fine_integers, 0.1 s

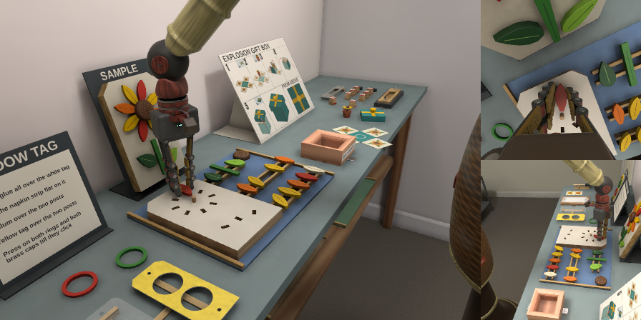R 679 363 50, -1 0 -100, -25 -97 0, 23. Camera 68 814 465, 62 -66 -43, -74 -68 -3
67855,36280,5030,31131,-3935,-95,2273

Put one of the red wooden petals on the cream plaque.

67779,36297,4802,31116,-3928,-105,3293
